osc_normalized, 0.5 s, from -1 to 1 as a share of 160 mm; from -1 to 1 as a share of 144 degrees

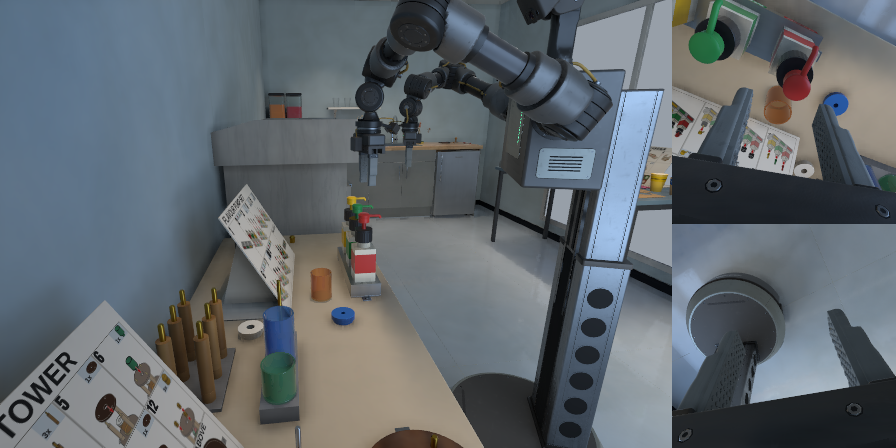R 452 -310 300, 0 0 -100, 14 -99 0, 64. L 515 204 317, 1 0 -100, -56 83 0, 47. Base. Camera 331 1155 486, 26 -92 -29, -96 -27 -1

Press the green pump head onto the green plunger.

[0.000, 0.000, 0.000, 0.000, 0.000, 0.000, -0.17, -0.150, 0.251, 0.187, 0.000, 0.000, 0.000, 0.15, 0.000, 0.000, 0.000]
